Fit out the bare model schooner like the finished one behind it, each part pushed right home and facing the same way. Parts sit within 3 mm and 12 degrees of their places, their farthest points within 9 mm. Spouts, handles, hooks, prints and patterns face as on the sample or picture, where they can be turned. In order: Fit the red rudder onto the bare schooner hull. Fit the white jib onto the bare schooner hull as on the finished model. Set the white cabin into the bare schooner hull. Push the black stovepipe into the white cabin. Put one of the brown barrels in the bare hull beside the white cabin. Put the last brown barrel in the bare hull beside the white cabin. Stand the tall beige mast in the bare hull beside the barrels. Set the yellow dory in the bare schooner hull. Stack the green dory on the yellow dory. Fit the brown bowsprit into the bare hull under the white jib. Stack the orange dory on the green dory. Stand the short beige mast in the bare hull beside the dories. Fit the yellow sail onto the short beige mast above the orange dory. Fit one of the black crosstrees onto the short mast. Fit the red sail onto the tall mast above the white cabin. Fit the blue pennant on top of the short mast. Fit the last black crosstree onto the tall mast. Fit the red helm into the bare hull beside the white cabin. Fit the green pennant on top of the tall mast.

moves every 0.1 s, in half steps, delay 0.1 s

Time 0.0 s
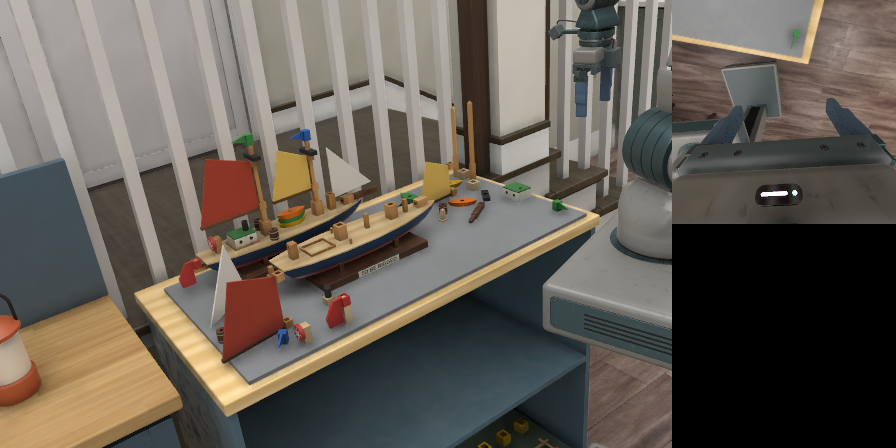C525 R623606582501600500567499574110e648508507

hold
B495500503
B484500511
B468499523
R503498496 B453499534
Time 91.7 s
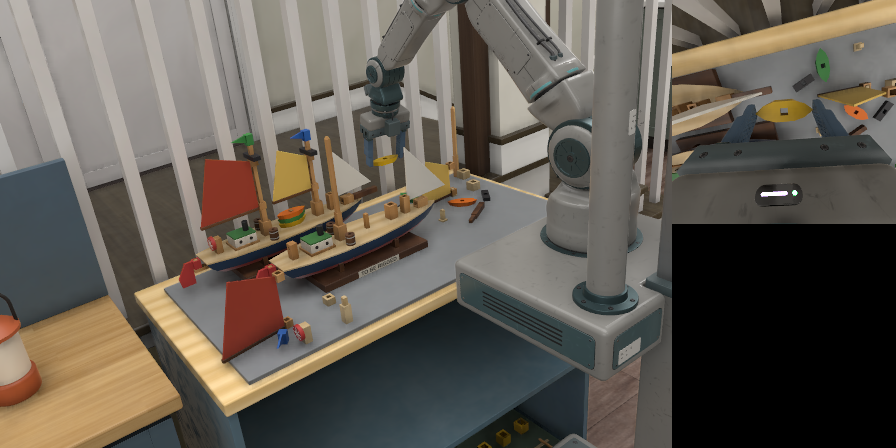C525 R512637624491598519590500544074e555527553

R458496392500490500500
R462502391500492500500
R466506392500492500500
R472510394498494500500
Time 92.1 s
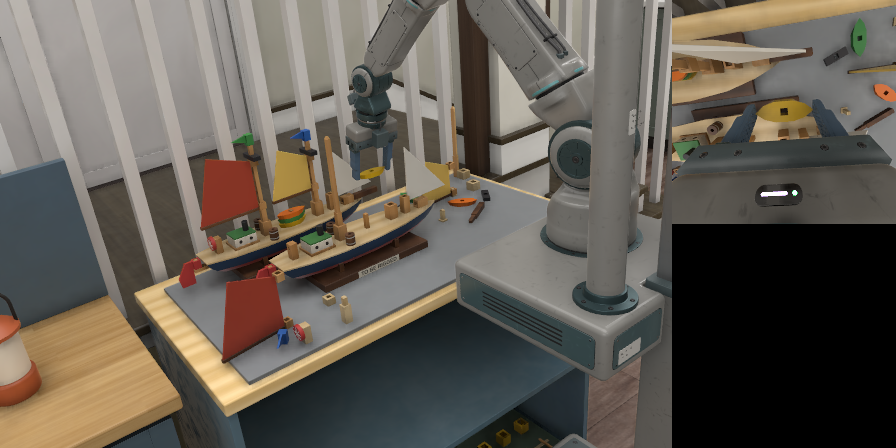C525 R503636602490598518586500550074e553521541

R479516402498496500500
R484524417500496500500
R489530438
R494532459
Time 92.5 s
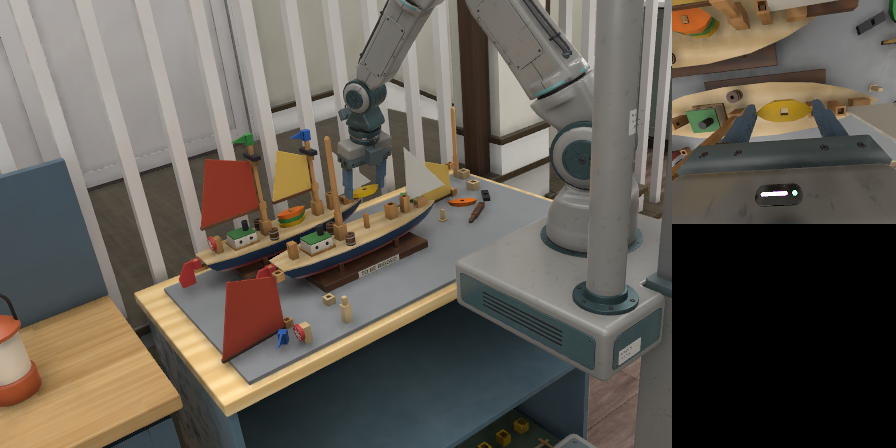C525 R498639582489598517585500553074e550518532

R499528480
R501520494
R500510500
R500504500
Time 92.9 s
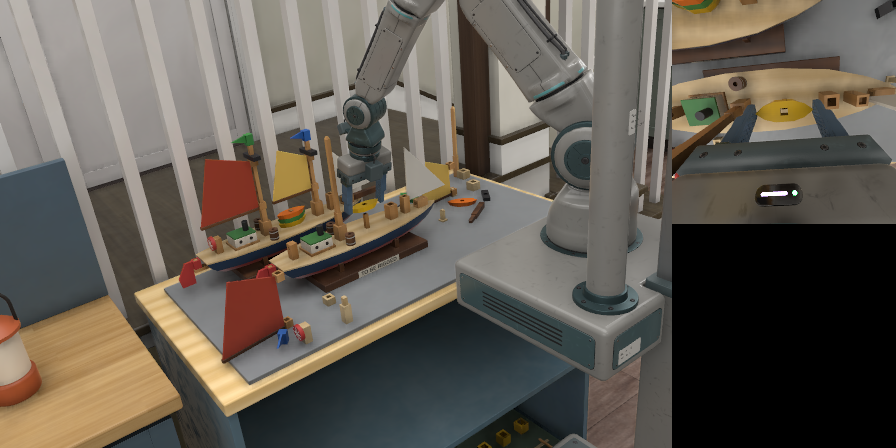C525 R498644577489598517584500554074e547519530

hold
hold
R500506500498492500500
R500512500498488500500
R500518502
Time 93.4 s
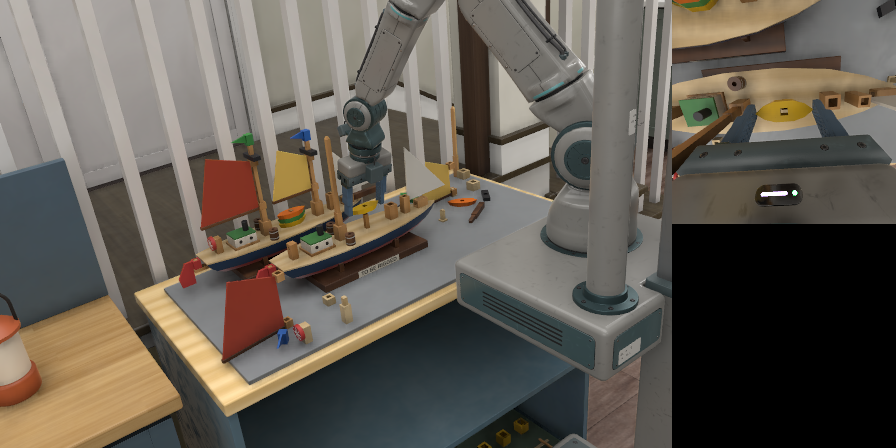C525 R497645577489598517583500555074e547520531

R500518500
R500516500500506500500
R502512500500510498500
hold
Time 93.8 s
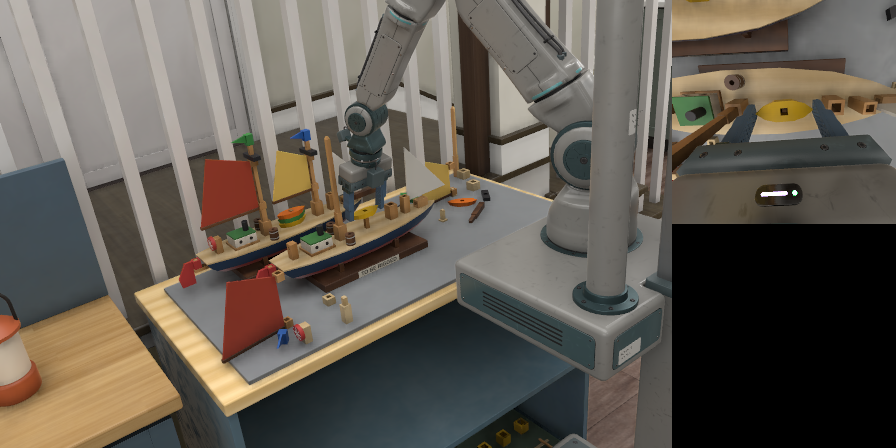C525 R497648577488598516582500557074e546521533

hold
hold
R500516498
R500530498
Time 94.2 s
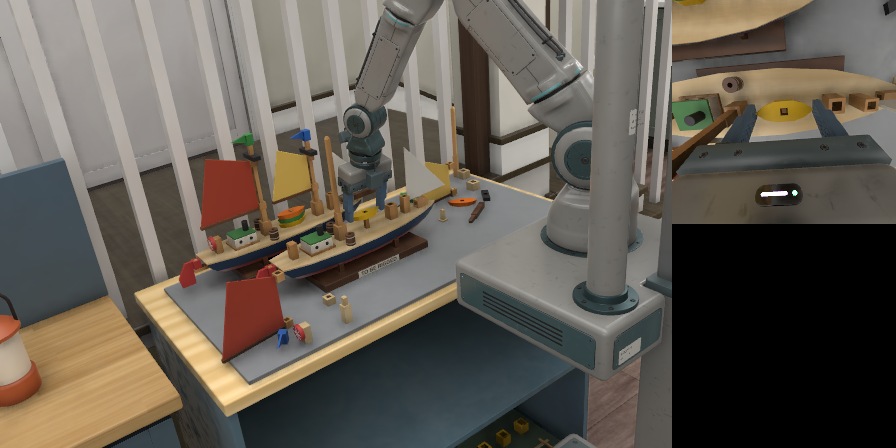C525 R497649577490598517584500555074e545521532

R500538498
R502538498
R502532498
R502528498
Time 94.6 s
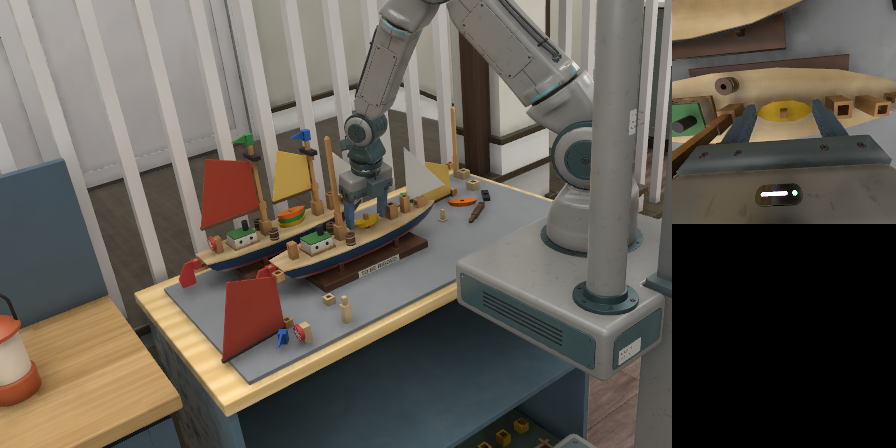C525 R497654577490598517584499555074e542524534

hold
hold
R500506500
R500502500498500500510
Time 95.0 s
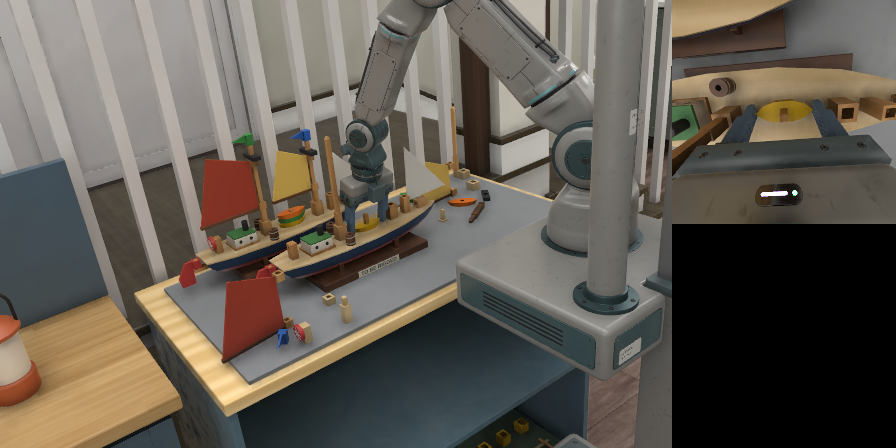C525 R497656577489598517584500555074e540525535

R500502500498500500509
hold
hold
hold
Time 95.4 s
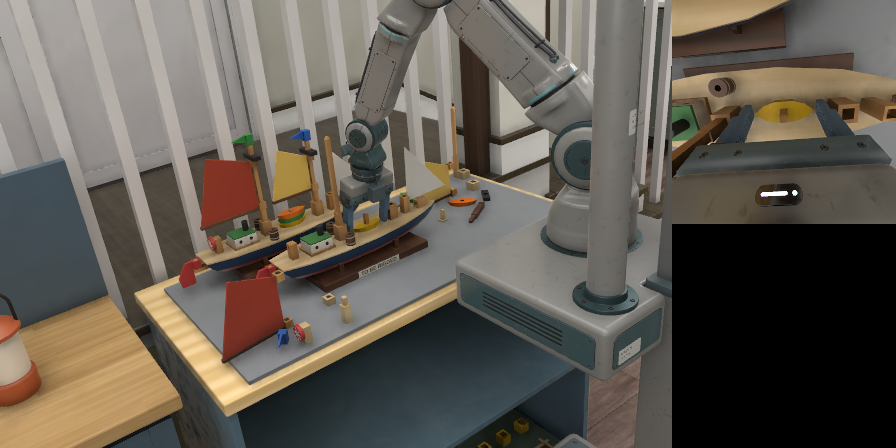C525 R497656577490598516584500555083e541526535

hold
R500488500
R500476500
R500454500
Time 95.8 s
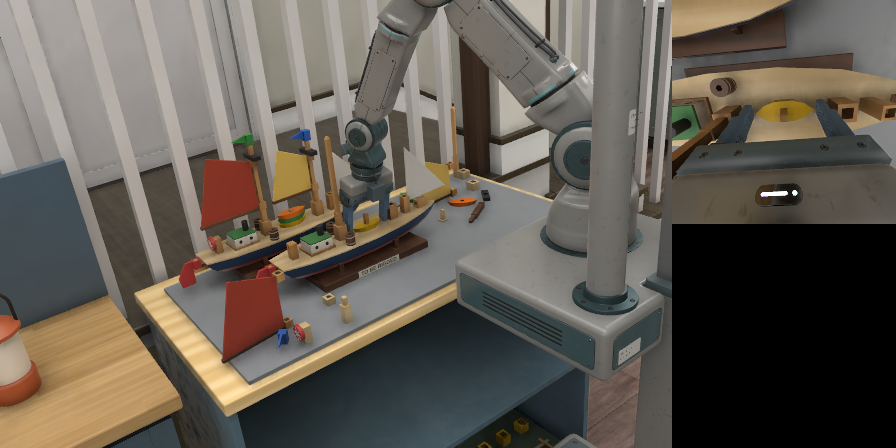C525 R497655577490598516584500555083e541525535

R502438502
R504428511501494496500
R510432526501486494500
R517450549503478490500
